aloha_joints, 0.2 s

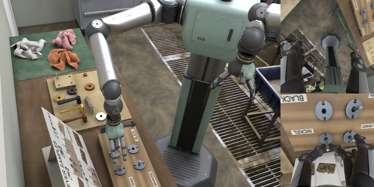R joints 84 47 -105 88 -66 -4 93, 566 -298 102, 6 5 -100, 79 61 8, 2, tips 0 -11 145, 23 78 145, 0 9 146, -23 79 145. L joints 129 33 -96 125 -83 35 -88, 394 116 428, 0 0 -100, 0 -100 0, 126, tips 0 76 145, 23 -74 147, 0 -74 147, -23 -74 147. Torso joints 879. Base. Camera 1307 -10 1160, -71 -18 -68, -31 95 6
[2.247, 0.578, -1.677, 2.187, -1.457, 0.613, -1.527, 1.00, 0.000, 0.076, 0.145, 0.023, -0.074, 0.147, 0.000, -0.074, 0.147, -0.023, -0.074, 0.147, 1.468, 0.821, -1.833, 1.531, -1.148, -0.064, 1.616, 0.02, 0.000, -0.011, 0.145, 0.023, 0.078, 0.145, 0.000, 0.009, 0.146, -0.023, 0.079, 0.145, 0.879, 0.000, 0.000, 0.000]

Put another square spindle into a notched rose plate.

[2.247, 0.578, -1.677, 2.187, -1.457, 0.613, -1.527, 1.00, 0.000, 0.076, 0.145, 0.023, -0.074, 0.147, 0.000, -0.074, 0.147, -0.023, -0.074, 0.147, 1.461, 0.821, -1.832, 1.525, -1.143, -0.066, 1.619, 0.00, 0.000, 0.001, 0.140, 0.023, 0.078, 0.145, 0.000, -0.009, 0.137, -0.023, 0.078, 0.145, 0.879, 0.000, 0.000, 0.000]
